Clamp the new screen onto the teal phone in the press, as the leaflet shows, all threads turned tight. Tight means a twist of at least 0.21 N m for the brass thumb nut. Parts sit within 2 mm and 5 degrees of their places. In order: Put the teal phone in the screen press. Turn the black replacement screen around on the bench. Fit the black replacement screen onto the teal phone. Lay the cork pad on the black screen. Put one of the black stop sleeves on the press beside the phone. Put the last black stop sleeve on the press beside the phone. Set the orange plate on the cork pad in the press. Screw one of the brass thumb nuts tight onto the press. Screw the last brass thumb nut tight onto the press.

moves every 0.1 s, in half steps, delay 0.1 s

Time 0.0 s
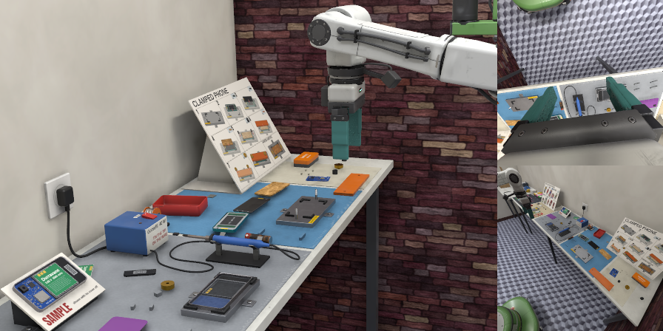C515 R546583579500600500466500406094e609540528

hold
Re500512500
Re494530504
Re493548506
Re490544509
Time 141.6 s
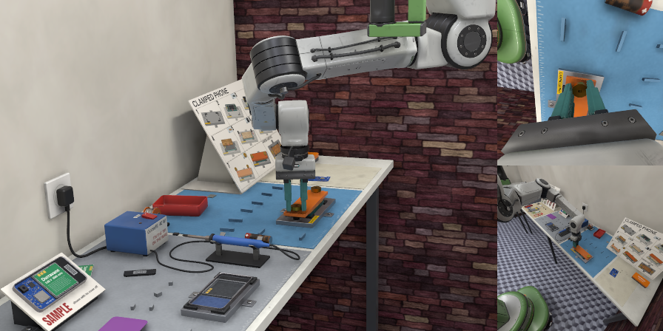C515 R525642667500600500400500502026e515542597

R500500500498626499500e495476513
R500500500498626499500
R500500500500626500500e496478516
R500500500500624500500
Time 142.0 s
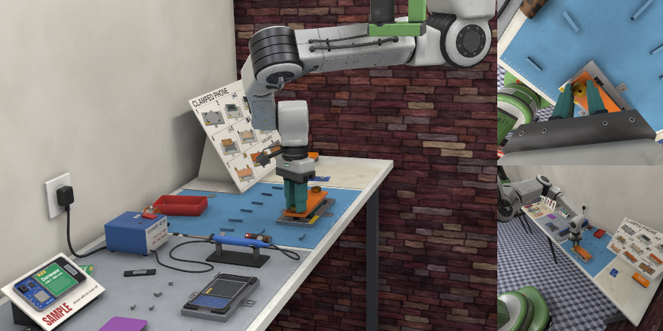C515 R525642667500600500449500586026e514538599

R500500500500624500500
R500500500500626500500e498486514
R500500500500626500500
R500500500500622500500e498486514
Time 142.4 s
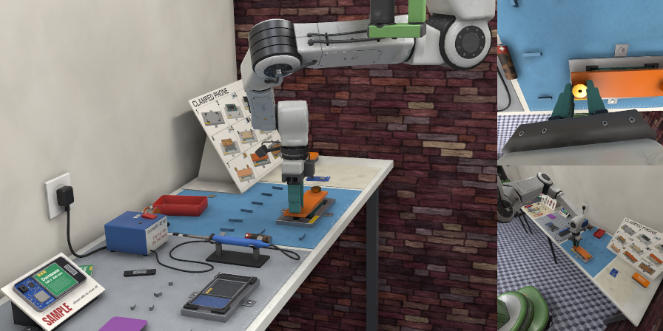C515 R525642667500600500523500597026e514535602

R500500500500606500500
R500500500500582500500
R500500500500546500500
hold
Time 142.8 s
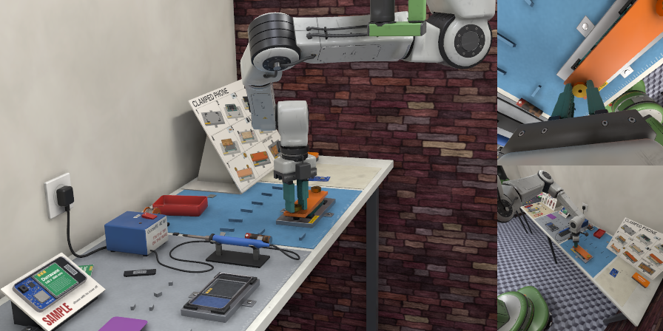C515 R525642667500600500589500546026e514533603

hold
R500500500500500500500
hold
R500500500500500500510
R500500500500500500508
hold
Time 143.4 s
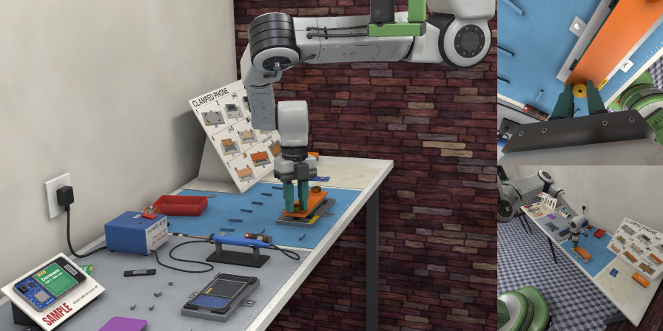C515 R525642667500600500592500539026e514533603

hold
hold
hold
R502498501500482500500
R502498501500448500500e500500500
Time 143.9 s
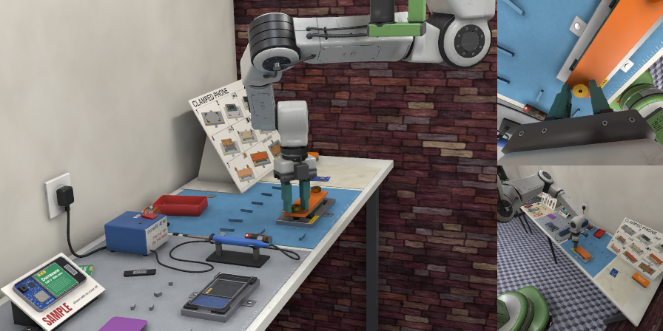C515 R524642667500600500592500539034e514533603

R500500500500416500500
R500500500500392500500e500506494
R500500500500380500500
R500498500500374500500e502512490
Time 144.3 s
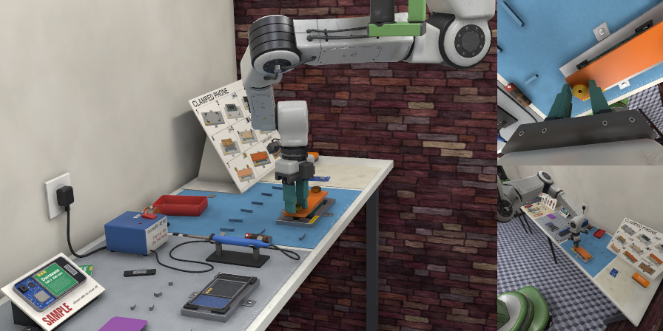C515 R525642667500600500560500580034e514534602

R501500498500374500500
R500498500500374500500e502512490
R500498500498374499500
R500500500498374499500
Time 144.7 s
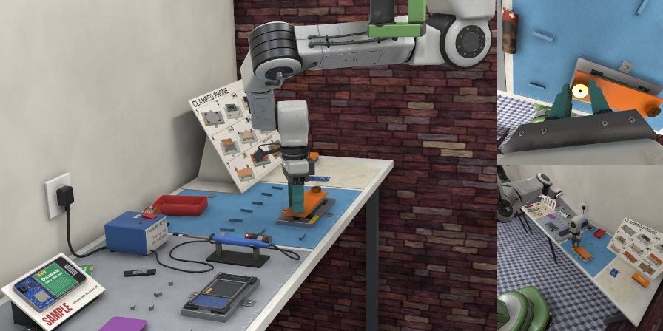C515 R525642667500600500486500599034e514537600

R500500500499374502500e503520488
R500500500499376502500e502514490
R500498500500376500500
R502498501500374500500e503518486
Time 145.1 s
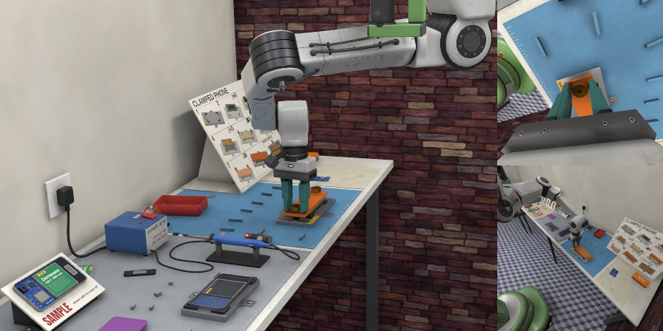C515 R524642667500600500409500541034e515540598

R503500499500374500500
R500500500500374500500e505522487
R500500500500374500500
R499498502500374500500e506524490
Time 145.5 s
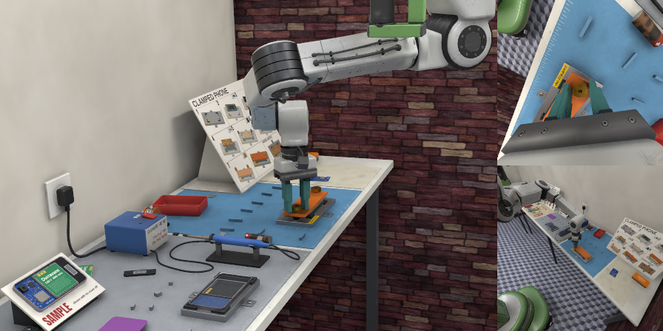C515 R525642667500600500411500454034e516545595

R500500500500374500500
R501500498500376500500e508526486
R502500501500376500500
R500498500499374502500
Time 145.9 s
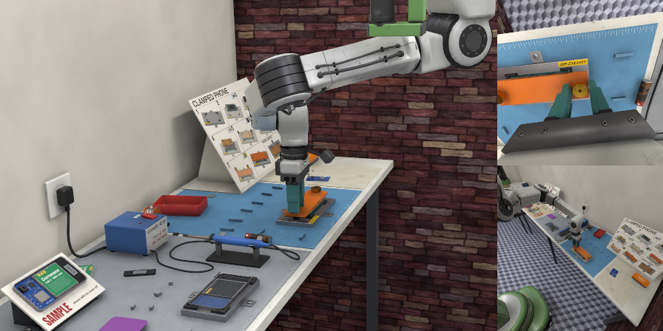C515 R525642667500600500470500405034e518551592

R500498500500374500500e512536486
R500498500500374500500
R500500500500386500500e513534490
R500500500500406500500
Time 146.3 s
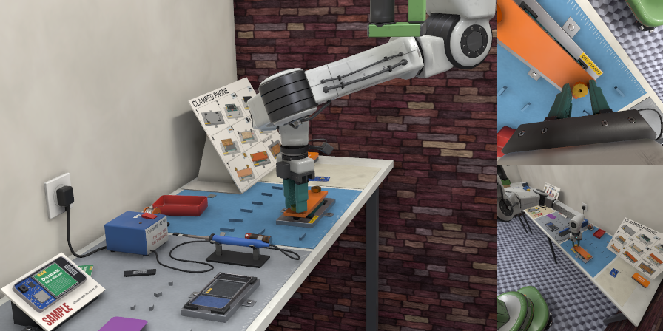C515 R525642667500600500564500423034e520558589

R500500500500436500466e506516496
R500500500500470500500
hold
hold
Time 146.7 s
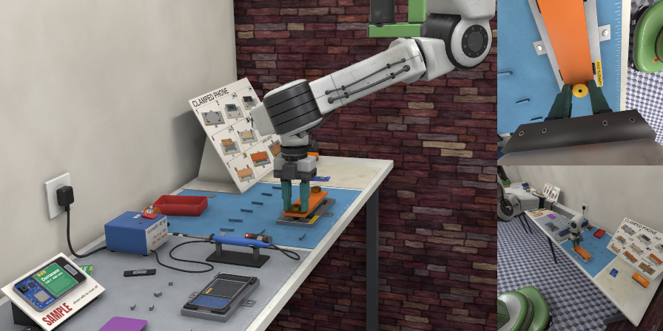C515 R524642667500600500593500462034e522562588

hold
hold
hold
hold
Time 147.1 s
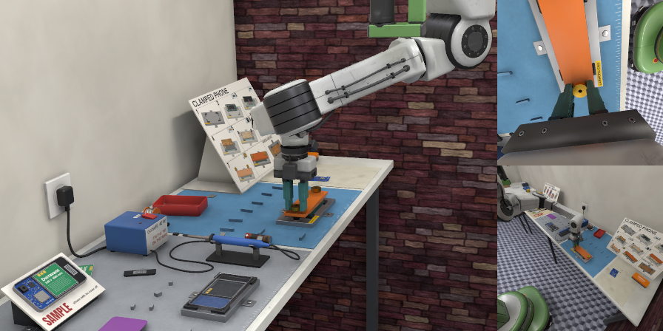C515 R525642667500600500593500462026e522562588

R500498500500518500500
R500498500500552500500
R500498500500584500500e489472511
R500500500500608500500
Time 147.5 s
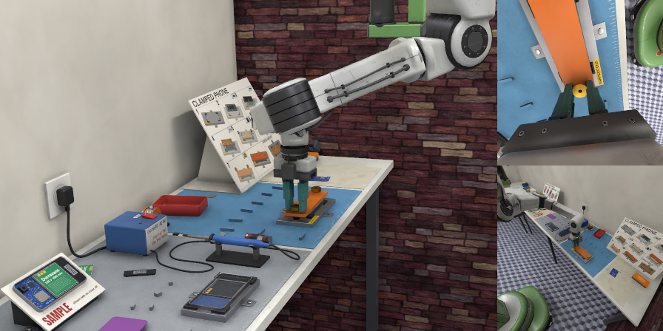C515 R525642667500600500585500448026e521561588

R500500500500620500500e486460514
R500500500500626500500
R500500500500626500500e488462514
R500500500500626500500
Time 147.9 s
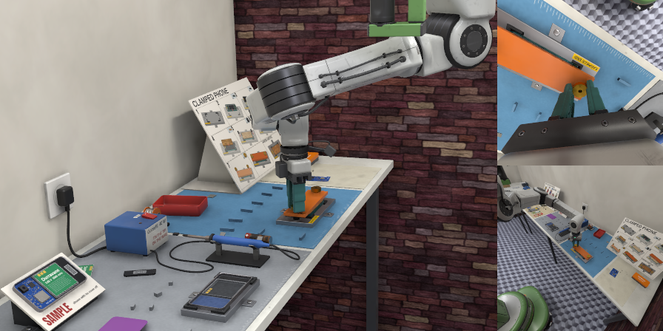C515 R525642667500600500520500402026e518554591

R500500500500626500500e489466515
R500500500500626500500
R500500500500626500500e492470514
R500500500500626500500
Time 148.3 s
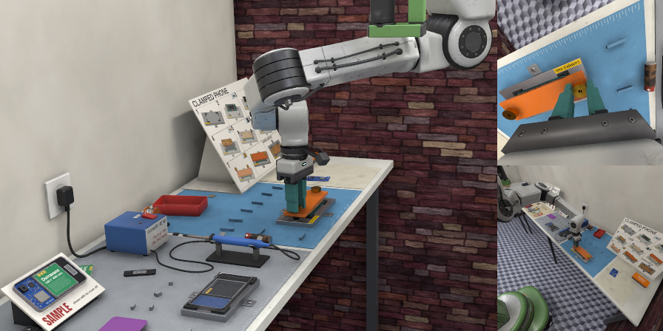C515 R525642667500600500445500417026e516547594

R500500500500626500500e495476513
R500500500500624500500e494472515
R500500500501624498500
R500500500501626498500e497480514
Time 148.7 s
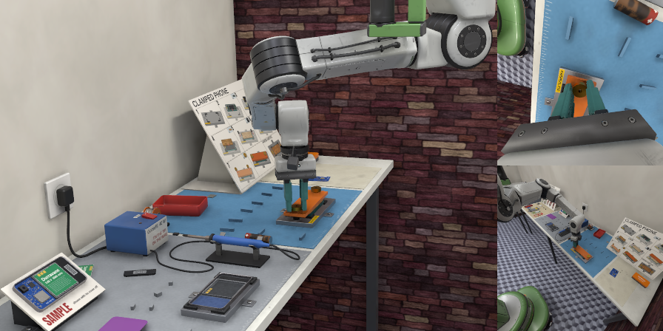C515 R525642667500600500400500502026e515542597

R502500501500626500500
R502500501500626500500e496478516
R502500501500626500500
R502500501500626500500
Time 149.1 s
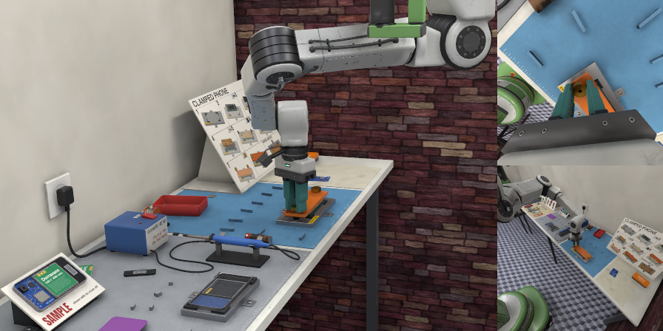C515 R524642667500600500439500579026e514538599

R502500501500626500500e498488510
R502500501500626500500
R502500501500626500500e498482516
R502500501500626500500
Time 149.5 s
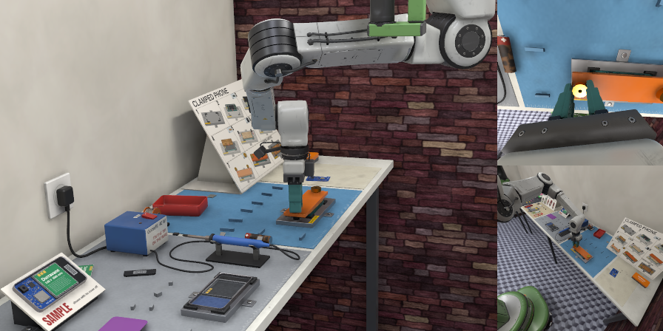C515 R524642667500600500513500599026e514535601

R503500499500614500500
R501500498500594500500e500490506
R501500498498564499500
R501500498498530499500
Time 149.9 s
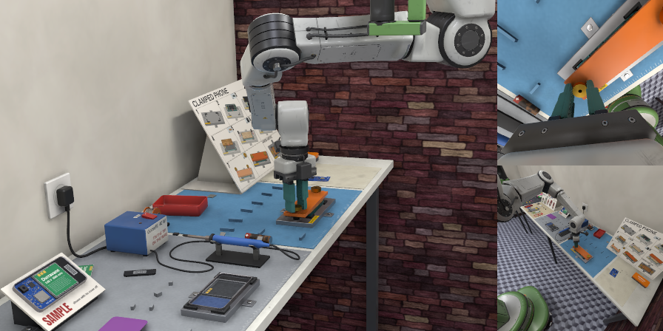C515 R524642667500600500582500557026e514532603

hold
hold
R500500500500500500510
R501500498500500500508
hold
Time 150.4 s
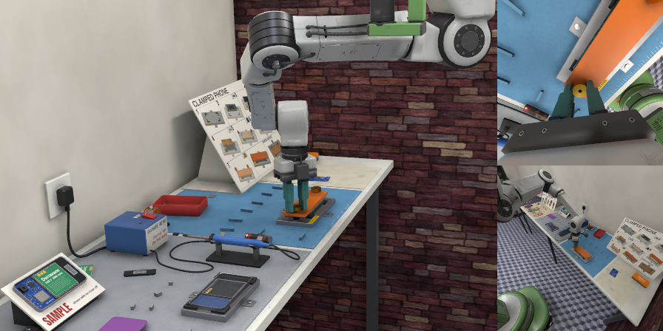C515 R524642667500600500592500539026e514532604

hold
hold
hold
R499498502500494500500
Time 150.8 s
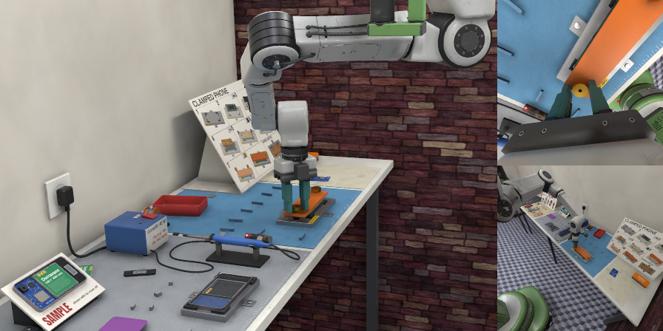C515 R525642667500600500592500539034e514532604

R499498502500466500500
R502500501500432500500e500506494
R502500501500402500500
R502498501500384500500e501512492
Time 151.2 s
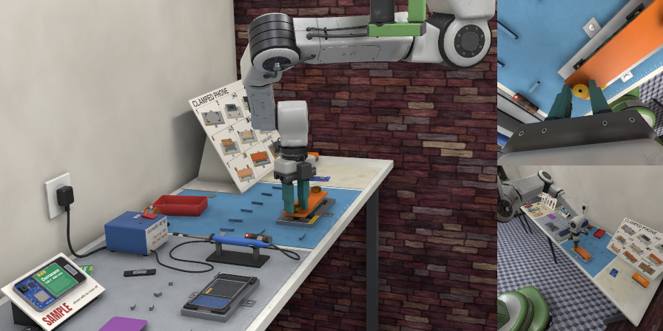C515 R525642667500600500575500566034e514533603

R500498500500376500500e501510492
R500500500500374500500
R500500500500374500500e501514487
R500500500499374502500
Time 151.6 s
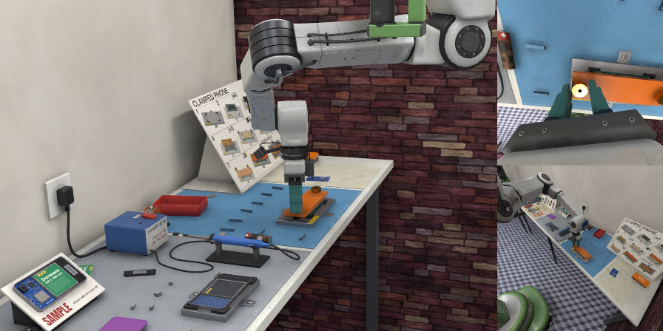C515 R525642667501600500497500600034e514535601

R500500500499376502500e501512492
R500500500500376500500
R500498500500374500500e503516488
R500500500500374500500
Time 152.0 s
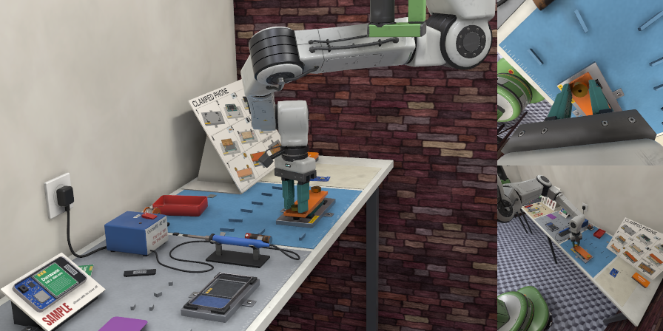C515 R525642667500600500420500560034e515539599

R500498500500374500500e505522489
R500500500500374500500
R501500498500374500500e505522487
R500500500500374500500
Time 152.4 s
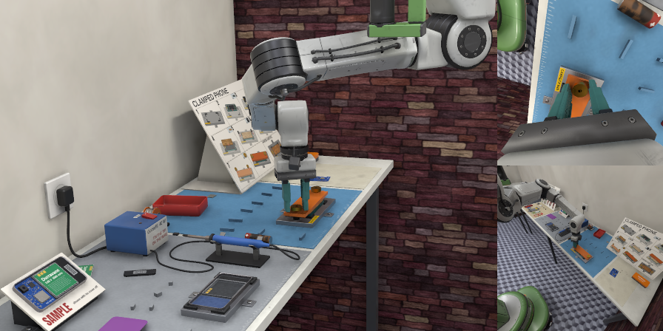C515 R524642667500600500403500475034e515543596

R502500501500374500500e505522487
R500500500500374500500
R500498500500376500500e507526488
R500498500500376500500
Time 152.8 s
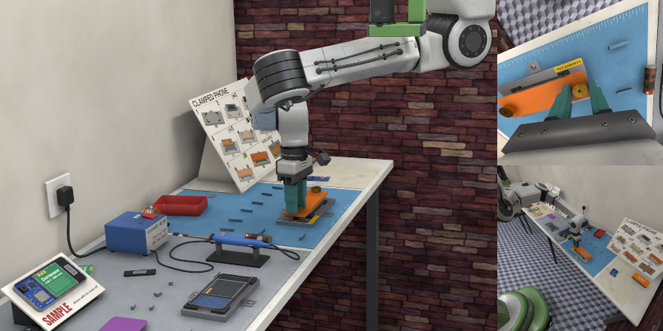C515 R524642667500600500459500409034e517548593

R502500501498374499500e509532489
R500500500500374500500
R500500500499374502500e512534487
R500500500499378502500e512532487
